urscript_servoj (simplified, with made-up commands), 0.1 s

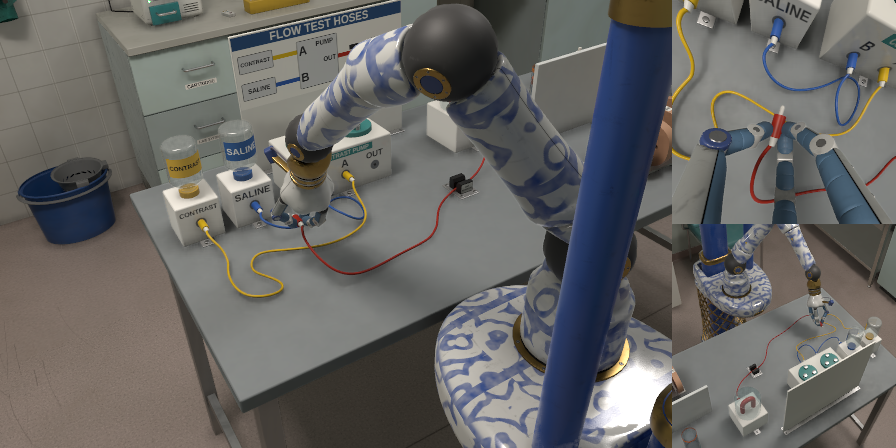R joints -75 31 -51 115 10 24 127, 511 200 87, 45 -11 -88, -23 -97 0, 6, tips 0 -23 145, 9 -1 149, 1 1 146. Torso joints 501. Base. Camera -355 570 720, 74 -37 -57, -48 -87 -6
servoj([-1.3152, 0.5407, -0.8964, 2.0103, 0.1806, 0.4203, 2.2202])
rq_move(244)
set_thumb([0.000, -0.023, 0.145])
set_index([0.009, -0.001, 0.149])
set_middle([0.001, 0.001, 0.146])
set_torso([0.501])
set_base([0.000, 0.000, 0.0000])

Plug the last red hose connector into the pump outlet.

servoj([-1.2974, 0.6374, -0.9784, 1.9466, 0.2044, 0.5022, 2.3660])
rq_move(176)
set_thumb([0.000, 0.007, 0.128])
set_index([-0.037, -0.021, 0.103])
set_middle([0.036, -0.021, 0.105])
